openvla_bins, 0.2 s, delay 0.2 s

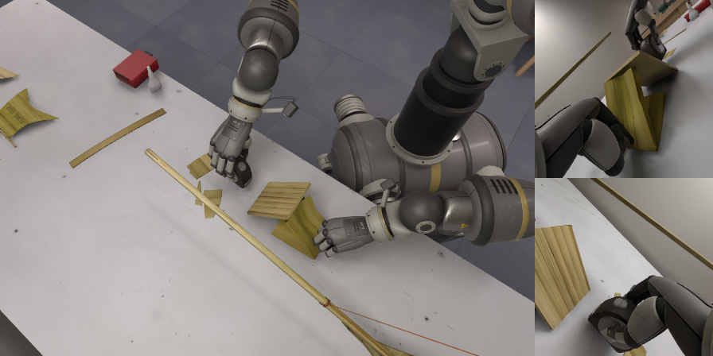R -64 -24 751, -4 53 85, -54 70 -46, 26, tips 15 20 104, 17 59 105, 3 58 105, -10 57 102, -23 55 92. L 109 127 731, -35 49 80, 93 7 37, 0, tips 18 -37 67, 16 -35 101, 5 -36 62, -8 -33 55, -18 -32 50. Camera 1466, 1 -49 -87

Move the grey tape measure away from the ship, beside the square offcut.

136 116 140 129 130 132 36 128 128 128 128 128 128 128 128 128 128 128 128 128 128 128 128 128 128 128 128 128 0 128 128 128 129 130 128 128 128 128 128 128 128 128 128 128
